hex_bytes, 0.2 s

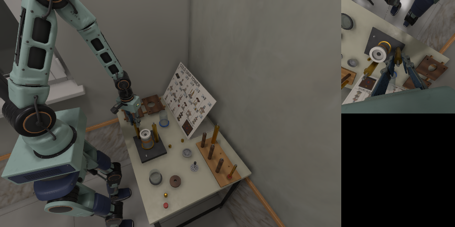R -221 704 572, 0 100 0, -92 0 39, 24. Base. Camera 874, -3 74 67, 100 4 0

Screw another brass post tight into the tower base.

7FB7F88047EB7F3D66E62800800800
